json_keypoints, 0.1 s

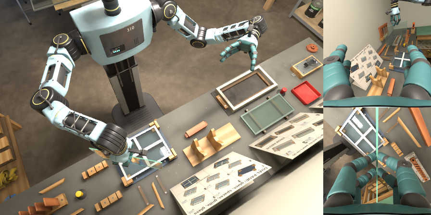R 570 -224 434, -1 1 -100, 76 -65 -1, 0, tips 19 -6 130, 19 6 131, -19 6 130, -19 -6 130. L 468 361 494, 47 -88 -7, -87 -44 -23, 112, tips 19 66 131, 19 -66 131, -19 -66 131, -19 66 131. Base. Camera 787 -190 1210, -37 21 -90, 50 86 0
{"right": {"points": [571.5, -224.6, 554.4, 562.8, -217.4, 434.5, 577.9, -230.5, 434.3], "thumb": [18.5, -6.0, 130.1], "index": [18.6, 5.9, 131.0], "middle": [-18.6, 5.6, 130.3], "ring": [-18.6, -6.4, 130.0]}, "left": {"points": [411.9, 467.3, 502.7, 410.6, 332.5, 479.1, 524.9, 390.4, 509.3], "thumb": [18.6, 66.1, 131.0], "index": [18.6, -66.1, 131.0], "middle": [-18.6, -66.1, 131.0], "ring": [-18.6, 66.2, 131.0]}, "base": [0.0, 0.0, 0.000]}

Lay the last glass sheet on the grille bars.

{"right": {"points": [576.6, -187.3, 525.9, 567.7, -181.0, 406.0, 585.0, -191.0, 405.8], "thumb": [18.5, 22.1, 110.2], "index": [18.6, -36.0, 92.7], "middle": [-18.6, -35.0, 94.0], "ring": [-18.6, 32.5, 96.0]}, "left": {"points": [411.4, 467.9, 502.9, 410.1, 333.0, 479.3, 524.4, 390.9, 509.6]}, "base": [0.1, 0.1, 0.000]}
